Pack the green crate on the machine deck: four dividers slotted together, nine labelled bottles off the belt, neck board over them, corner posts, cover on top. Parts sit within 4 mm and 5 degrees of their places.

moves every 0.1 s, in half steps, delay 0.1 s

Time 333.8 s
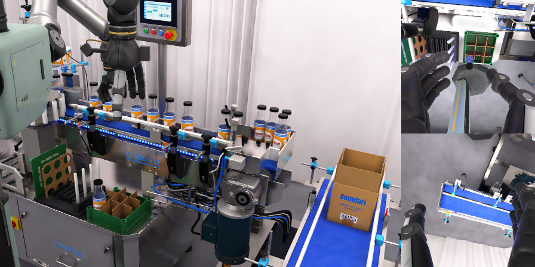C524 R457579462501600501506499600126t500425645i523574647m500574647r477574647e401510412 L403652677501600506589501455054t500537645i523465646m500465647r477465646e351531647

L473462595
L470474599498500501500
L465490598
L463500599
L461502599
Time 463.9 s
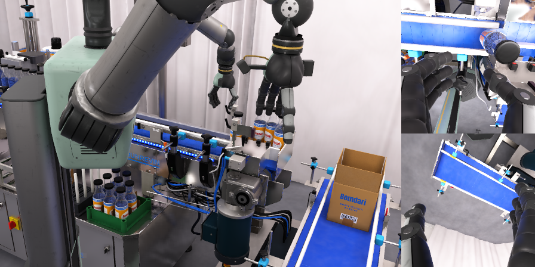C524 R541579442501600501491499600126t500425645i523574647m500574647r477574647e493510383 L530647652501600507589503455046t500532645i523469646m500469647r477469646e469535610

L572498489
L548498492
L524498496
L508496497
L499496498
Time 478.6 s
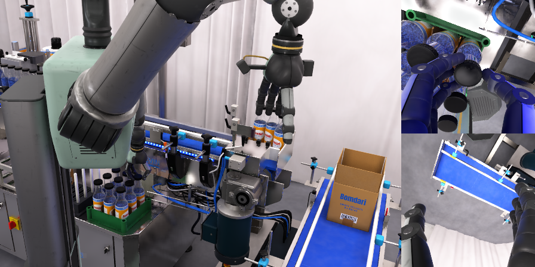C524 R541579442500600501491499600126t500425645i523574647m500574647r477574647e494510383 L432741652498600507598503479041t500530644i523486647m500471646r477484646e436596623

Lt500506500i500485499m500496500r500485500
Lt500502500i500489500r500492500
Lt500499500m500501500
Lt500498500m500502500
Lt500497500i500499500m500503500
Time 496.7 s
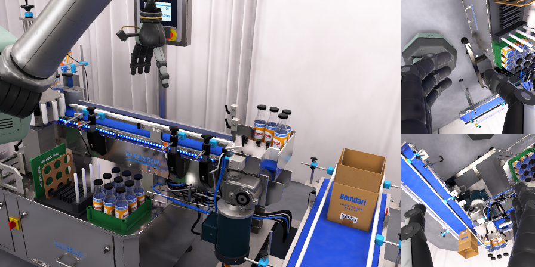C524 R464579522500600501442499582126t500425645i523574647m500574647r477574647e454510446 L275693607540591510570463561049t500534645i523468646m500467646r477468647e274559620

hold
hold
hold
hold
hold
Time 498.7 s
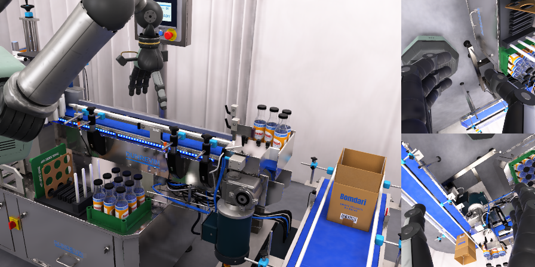C524 R464597523500600501441499581126t500425645i523574647m500574647r477574647e453525449 L273711607539591510569463562049t500534645i523468646m500467646r477468647e269576619

R499538496e498540501 L499538498e500538500
R501540496e498540501 L501538497e499540498
R501530496e496538501 L501530497e499530498
R499516496e495524504 L499514498e499516498
hold
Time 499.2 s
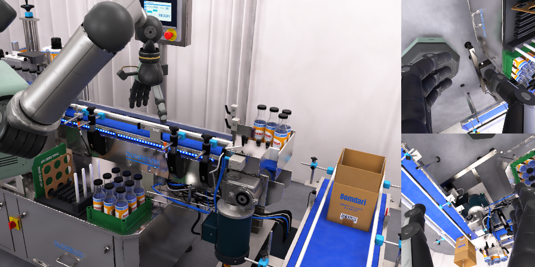C524 R464607523500600501441499581126t500425645i523574647m500574647r477574647e453536449 L273721607539591511569463562049t500534645i523468646m500467646r477468647e269586619

R499498496
hold
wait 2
Lt500503501i500496502m500498501r500495501
L499500496t500513503i500477503m500487503r500480502
Lt500525504i500455498m500473503r500460499
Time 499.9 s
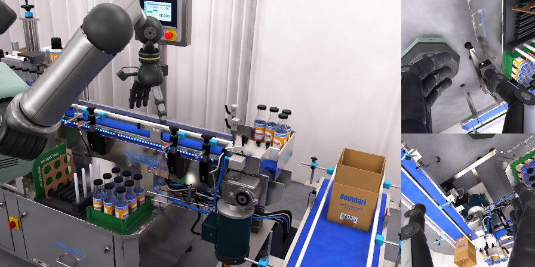C524 R464607523500600501441499581126t500425645i523574647m500574647r477574647e452537449 L273720607539591511569463562050t500534645i523467647m500467647r477467647e269587619

Lt500535500i500443486m500469500r500439484
Lt500532497i500454481m500471497r500455485
hold
Lt500510497i500487490r500489492
Lt500504498r500492493
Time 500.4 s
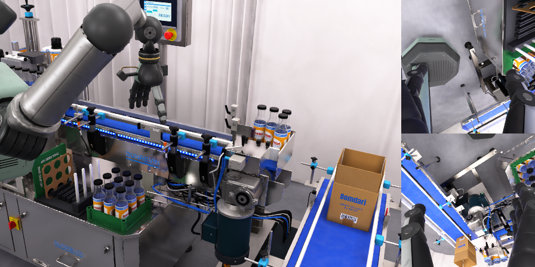C524 R464607523500600501441499581126t500425645i523574647m500574647r477574647e452537449 L273721607539591510569463562125t500571647i523403634m500429647r477405636e269587619

hold
L508502497501500496500t500498500m500504500
L518508498503500491500t500494500m500507500e506530511
L533520498504502482500t500491500m500510500e507560515
L549530496505502471500t500489499m500510499e506590517
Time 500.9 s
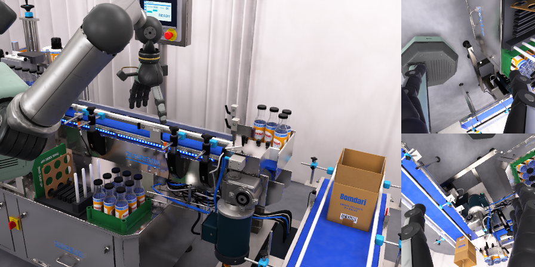C524 R464607523500600501441499581126t500425645i523574647m500574647r477574647e452537449 L275721607542590511568460562124t500572646i523398629m500430647r477398629e269590620

L560536497505500465500t500491499m500510499
L564538496506500462500t500492500m500510500
L566538495507502464500t500494500m500510500e499606484
L567540492507502464500t500494500m500511500e492600469
L563538494507500464500t500493500m500512500e491598459
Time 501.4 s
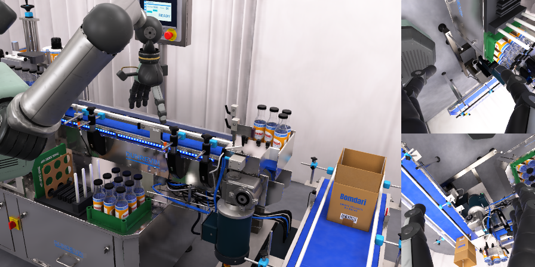C524 R463607523500600501441499581126t500425645i523574647m500574647r477574647e452537449 L292731607568572514553438558095t500559645i523397629m500446647r477398629e271617620

L566538497506498462500t500492499m500512500e489594449
L563536500503496463500t500492499m500512500e479586435
L552532506499492465500t500492500m500512500e474576422
L542528511497486465500t500491500m500512500e479574412
L537524515494482468500t500491500m500512500e484574406
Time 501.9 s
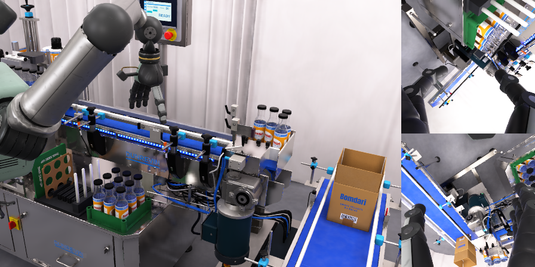C524 R464607523500600501441499581126t500425645i523574647m500574647r477574647e452537449 L309741607588543518526422557068t500549645i523397629m500464647r477398629e266641604

L530522520490480470500t500491500m500512500e496572404
L525518523489478472500t500491500m500512500e508572409
L522516522487478473500t500490500m500511500e521568411
L518514523485478475500t500488500m500505500e529562417
L516514522484476476500t500488500m500505500e536556423
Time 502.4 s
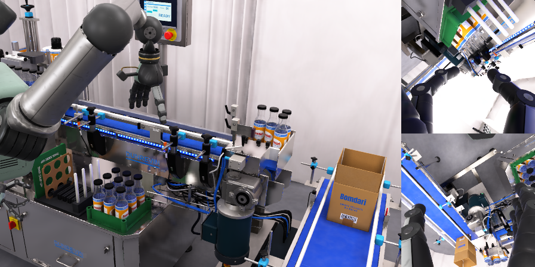C524 R464607523500600501441499581126t500425645i523574647m500574647r477574647e452537449 L316746613593520532493425566038t500537645i523397629m500481647r477398629e267661579

L515512525484476476500t500488500e537546433
L510510524484476476500t500488500e530536446
L508510525482476477500t500494500e528528457
L509510527482476477500t500494498i500502502m500511496r500502502
L511508526482476478500t500498500i500500501m500500499r500500501
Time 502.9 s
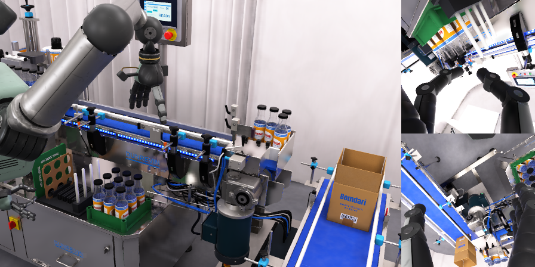C524 R464607523500600501441499581126t500425645i523574647m500574647r477574647e452537449 L320750620587506550462442572018t500521645i523397629m500486647r477398629e276673562

L510510524482476478500t500496500m500498500
L510510524482476478500t500495499i500501501m500504499r500501501
L511510526482476477500t500489496i500504503m500516493r500504503
L509508527482476477500t500498500i500499499m500497501r500499498
L510508524480476479500i500496496m500492503r500496496
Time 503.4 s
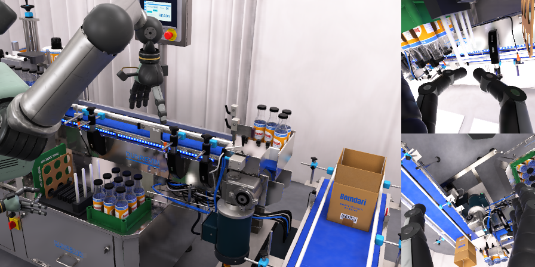C524 R464607523500600501441499581126t500425645i523574647m500574647r477574647e452537449 L322752628574498567436466569003t500515644i523400632m500494644r477400632e286679556

L510510524480476479500t500503502i500496496r500495495
L510510524482476477500i500496496
L511508526482476477500r500498498
L509508522482478478500i500496496
L507506521484480482500
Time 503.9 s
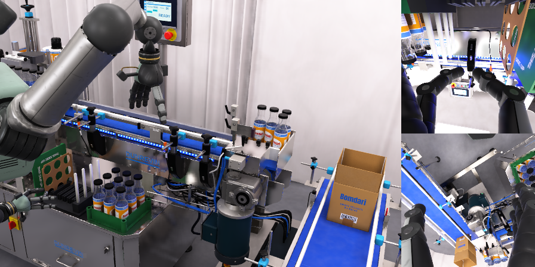C524 R464607523500600501441499581126t500425645i523574647m500574647r477574647e452537449 L325755635556497583417493556011t500515645i523402633m500487646r477402633e291682553

L505506515487484485500r500495495
L503504509492490490500
L502502506496494495500i500496496
hold
hold
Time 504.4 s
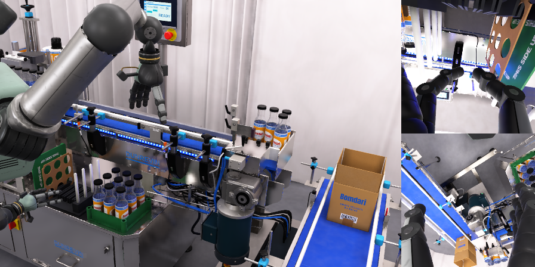C524 R464607523500600501441499581126t500425645i523574647m500574647r477574647e452537449 L326757639545499589411508545012t500516645i523402633m500486647r477402634e293683552

L499498498
Li500494494
L496498501
L489496512495504504500i500496496
L477492527490508508500i500496496
L458488544485512511500
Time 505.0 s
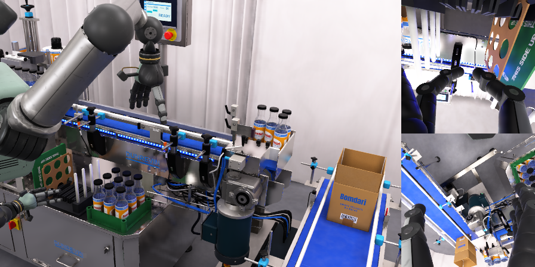C524 R464607523500600501441499581126t500425645i523574647m500574647r477574647e452537449 L324756641546503589412508546012t500516645i523401633m500486647r477402633e291681552

L447486556480514515500i500496496
L444486561476516516500
L454488559478514516500
L480490553487510511500
L502494544493504504500i500496496
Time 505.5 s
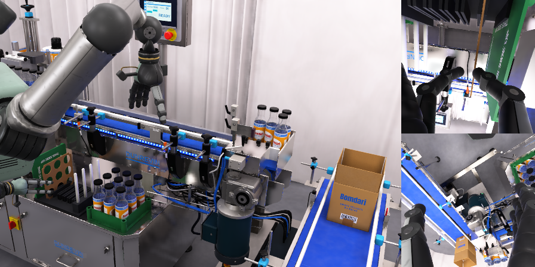C524 R463607523500600501441499581126t500425645i523574647m500574647r477574647e452537449 L312754657555525580417506555012t500516645i523402633m500486647r477402633e268666567

L511496534
L510496524
hold
L501496502i500496496
hold
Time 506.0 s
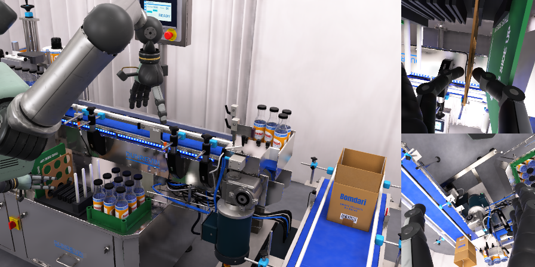C524 R464607523500600501441499581126t500425645i523574647m500574647r477574647e452537449 L314753664555527579417507556012t500516645i523402633m500486647r477402633e269665573

hold
hold
Li500496496
L500498500
L500498500500502500500
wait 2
Li500495495
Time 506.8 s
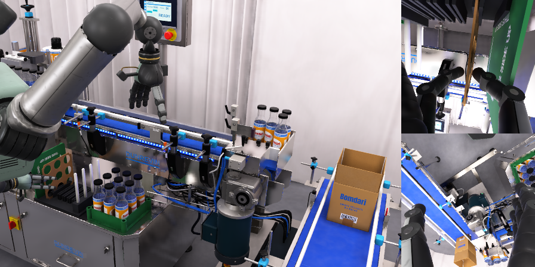C524 R464607523500600501441499581126t500425645i523574647m500574647r477574647e452537449 L314753664556527578418507556012t500516645i523403634m500486647r477402633e268665574

Lt500497500m500504500
Lt500495500m500505500
Lm500505500
Lt500495500m500505500
Lt500495500m500505500
Lm500505500
